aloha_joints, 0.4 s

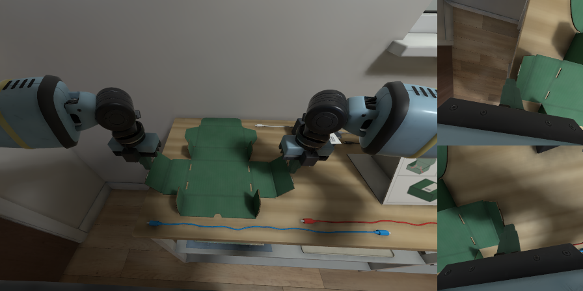R joints 129 45 -102 109 91 -82 64, 495 -210 58, 0 -2 -100, -1 -100 2, 0. L joints 134 48 -109 111 93 -78 62, 492 233 57, 1 1 -100, 0 -100 -1, 0. Torso joints 317. Base. Camera 219 3 456, 67 3 -74, 4 -100 0
[2.345, 0.836, -1.903, 1.934, 1.615, -1.355, 1.078, 0.00, 2.257, 0.781, -1.787, 1.904, 1.594, -1.432, 1.126, 0.00, 0.317, 0.000, 0.000, 0.000]

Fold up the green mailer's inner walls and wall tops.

[2.332, 0.740, -1.871, 1.921, 1.636, -1.356, 1.158, 0.00, 2.257, 0.681, -1.770, 1.884, 1.610, -1.427, 1.205, 0.00, 0.315, 0.000, 0.000, 0.000]
